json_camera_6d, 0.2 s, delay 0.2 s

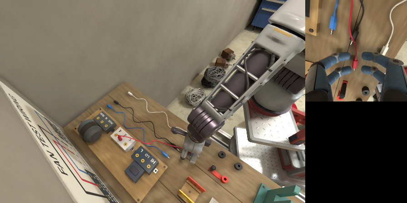R 154 202 622, 2 58 81, 37 -76 53, 24, tips 19 -20 131, 18 20 130, -18 19 131, -18 -19 130. Base. Camera 655, -5 -59 -80
{"arm": {"position": [0.154, 0.202, 0.622], "rotation": [-0.928, -0.293, 0.228, 0.371, -0.760, 0.533], "gripper": 0.024, "thumb": [0.019, -0.020, 0.131], "index": [0.018, 0.020, 0.130], "middle": [-0.018, 0.019, 0.131], "ring": [-0.018, -0.019, 0.130]}, "base": [0.000, 0.000, 0.000]}

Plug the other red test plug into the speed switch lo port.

{"arm": {"position": [0.156, 0.218, 0.644], "rotation": [-0.853, -0.417, 0.314, 0.521, -0.703, 0.483], "gripper": 0.024, "thumb": [0.019, -0.020, 0.131], "index": [0.018, 0.019, 0.130], "middle": [-0.018, 0.019, 0.131], "ring": [-0.018, -0.019, 0.130]}, "base": [0.000, 0.000, 0.000]}
